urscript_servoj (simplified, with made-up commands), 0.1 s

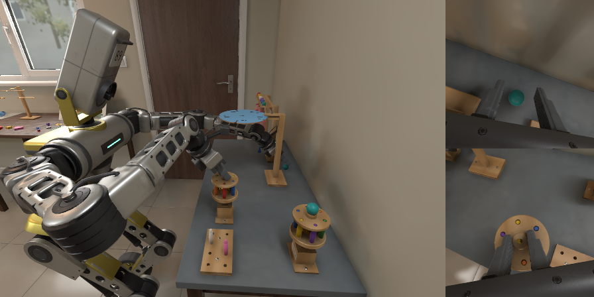R joints 98 34 -82 111 -103 74 46, 476 -31 167, 46 32 -83, 56 -83 0, 23. L joints 84 30 -90 49 -121 46 42, 741 307 51, 71 12 -69, 17 -99 0, 46. Torso joints 237. Base. Camera 527 -586 513, -9 90 -42, 100 9 -1
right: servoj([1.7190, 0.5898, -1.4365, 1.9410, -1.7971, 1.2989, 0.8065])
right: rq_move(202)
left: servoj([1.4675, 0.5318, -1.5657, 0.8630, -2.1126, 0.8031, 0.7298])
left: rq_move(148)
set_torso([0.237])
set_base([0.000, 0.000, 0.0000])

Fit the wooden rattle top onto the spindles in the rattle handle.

right: servoj([1.7146, 0.5896, -1.4389, 1.9410, -1.8007, 1.2957, 0.8076])
right: rq_move(255)
left: servoj([1.4669, 0.5303, -1.5655, 0.8598, -2.1115, 0.8023, 0.7279])
